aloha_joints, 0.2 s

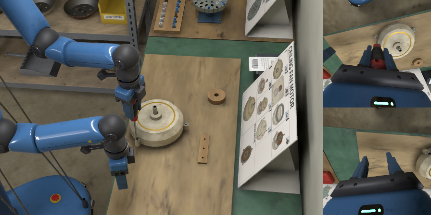R joints 2 9 95 0 -104 -11, 489 -230 139, 0 0 -100, -15 99 0, 52. L joints -28 24 85 0 -109 0, 512 -18 199, 0 0 -100, 47 88 0, 33. Torso joints 828. Base. Camera 717 -1154 1436, -7 68 -73, 100 4 -6
[-0.494, 0.415, 1.484, 0.003, -1.903, 0.004, 0.35, 0.034, 0.156, 1.664, -0.001, -1.821, -0.184, 0.56, 0.828, 0.000, 0.000, 0.000]

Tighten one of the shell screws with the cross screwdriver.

[-0.495, 0.412, 1.482, 0.009, -1.893, -0.002, 0.00, 0.035, 0.158, 1.661, -0.001, -1.821, -0.184, 0.56, 0.828, 0.000, 0.000, 0.000]
